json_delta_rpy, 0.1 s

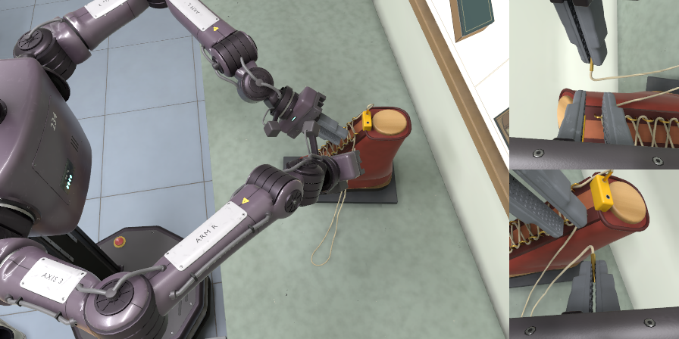R 718 2 275, 56 56 -61, 80 -18 56, 3. L 694 58 285, 81 -33 -48, -49 4 -87, 16. Base. Camera 565 -500 1103, -5 51 -86, 100 -3 -8

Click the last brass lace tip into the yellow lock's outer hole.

{"right": {"position": {"x": 1.3, "y": 4.6, "z": -0.6}, "rotation": {"roll": 0.7, "pitch": 0.8, "yaw": -0.1}, "grip": 0.00}, "left": {"position": {"x": 6.2, "y": -3.0, "z": -2.1}}}
